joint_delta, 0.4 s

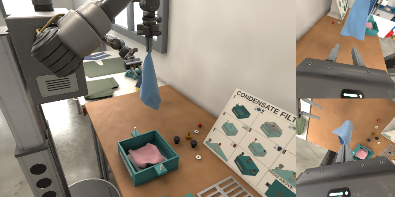R joints 125 -7 -106 87 -71 36 -39, 474 44 1211, 0 0 -100, 69 -72 0, 2. L joints 70 63 -95 105 -22 28 54, 488 221 1014, 12 -88 -46, -99 -13 0, 40. Torso joints 832. Base. Camera 81 -813 1454, 36 80 -48, 91 -41 0

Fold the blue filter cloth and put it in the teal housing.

R507500487504517507633504 L473514511545543437530500 B500500500
